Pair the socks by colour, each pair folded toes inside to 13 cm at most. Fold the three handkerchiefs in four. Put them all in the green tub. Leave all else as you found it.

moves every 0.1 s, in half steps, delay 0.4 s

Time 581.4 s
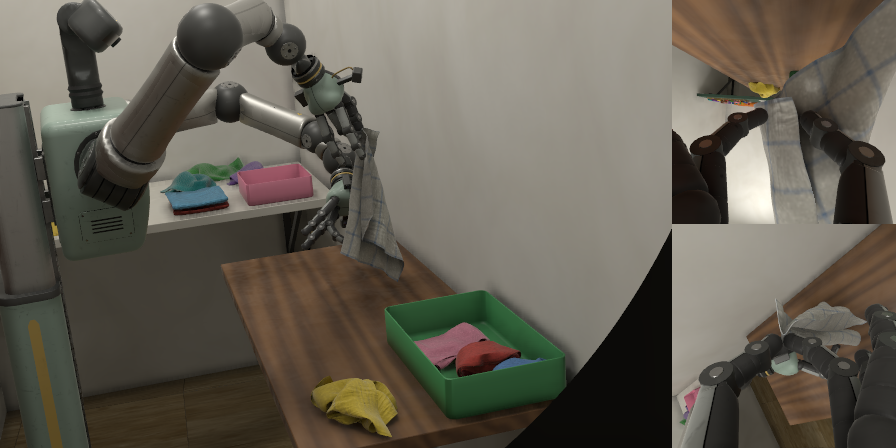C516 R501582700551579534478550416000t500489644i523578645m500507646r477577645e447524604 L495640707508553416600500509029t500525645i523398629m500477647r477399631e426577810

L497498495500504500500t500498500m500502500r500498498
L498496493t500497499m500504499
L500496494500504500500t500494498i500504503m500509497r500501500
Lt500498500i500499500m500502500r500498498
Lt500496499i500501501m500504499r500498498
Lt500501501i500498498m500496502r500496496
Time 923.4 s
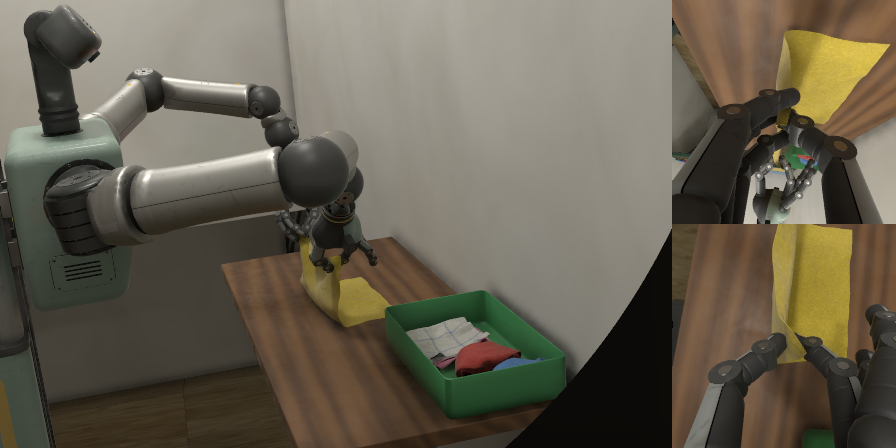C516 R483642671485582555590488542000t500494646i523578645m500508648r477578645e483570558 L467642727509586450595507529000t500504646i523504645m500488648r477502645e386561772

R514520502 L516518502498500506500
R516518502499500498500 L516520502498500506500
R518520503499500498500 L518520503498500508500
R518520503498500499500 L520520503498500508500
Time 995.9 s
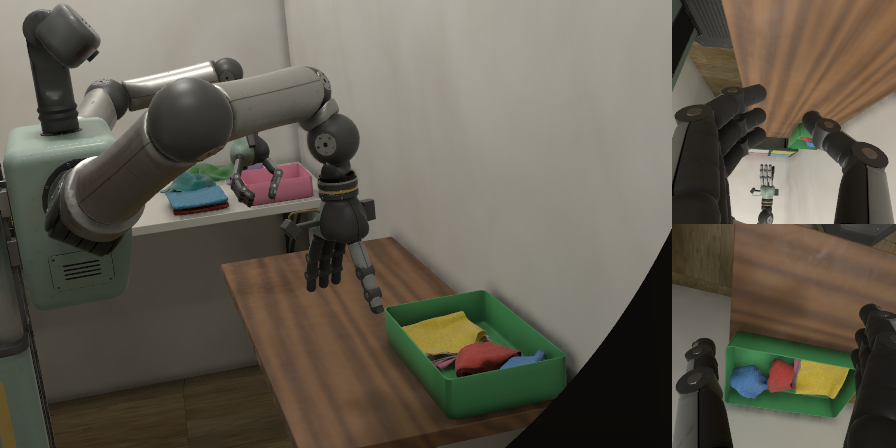C516 R491621580500600500447500585126t500424645i523574647m500574647r477574647e451542519 L444625759517582445596500530033t500527645i523476647m500475647r477476647e361565776

hold
hold
hold
hold
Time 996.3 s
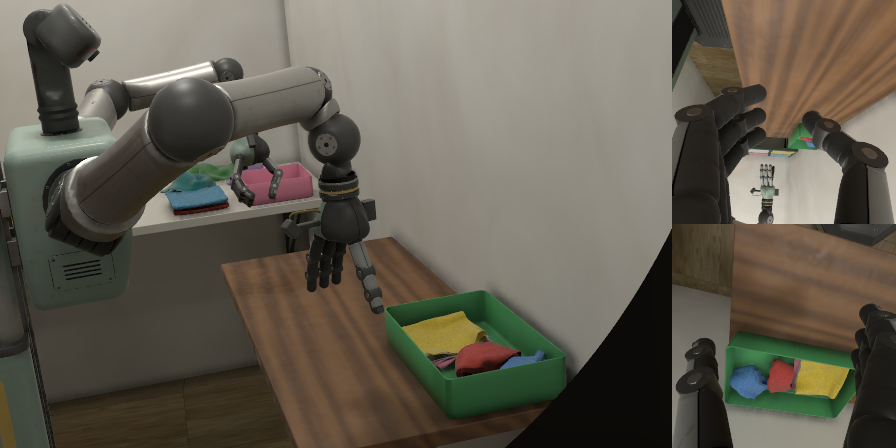C516 R491621580500600500447500585126t500424645i523574647m500574647r477574647e451542519 L444625759517582445596500530033t500527645i523476647m500475647r477476647e361565776

hold
hold
hold
hold
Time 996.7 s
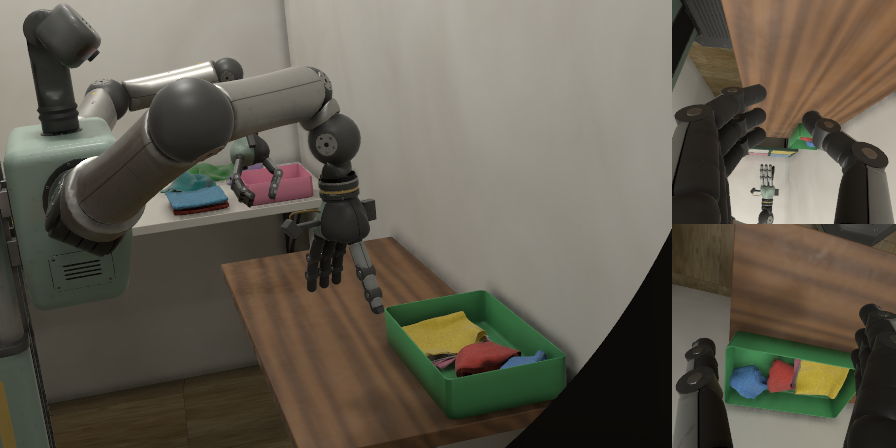C516 R491621580500600500447500585126t500424645i523574647m500574647r477574647e451542519 L444625759517582445596500530033t500527645i523476647m500475647r477476647e361565776

done
